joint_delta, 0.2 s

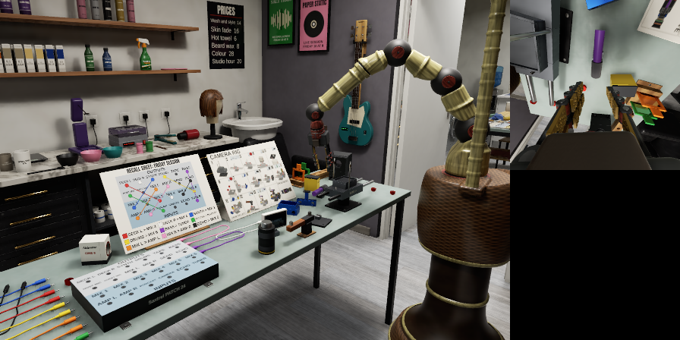R joints -24 31 18 84 -18 57 -67, 617 181 155, -3 -30 -95, 98 19 -9, 46. Torso joints 238. Base. Camera -264 1743 629, 62 -74 -27, -77 -64 -1

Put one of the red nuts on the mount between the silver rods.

R551463531561536405409500 B500500500
